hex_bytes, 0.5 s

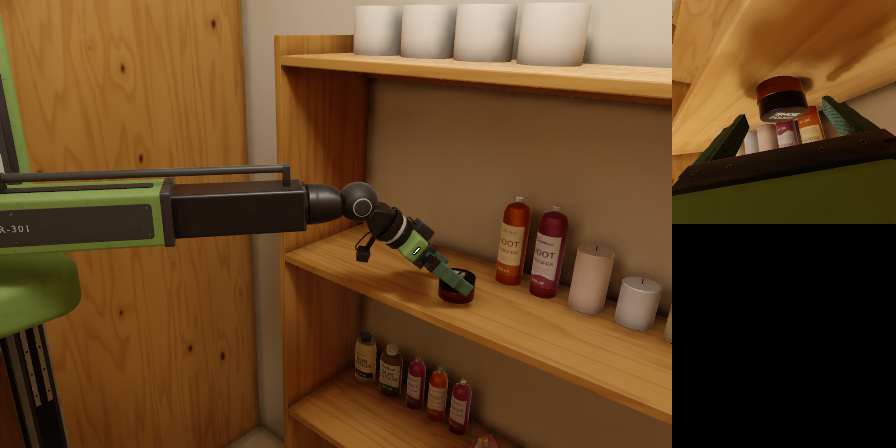R 239 462 955, 76 63 15, -19 0 98, 110. Camera 510, 1 35 94, 100 -1 0

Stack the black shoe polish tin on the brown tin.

94F7F64A08056B37F9000
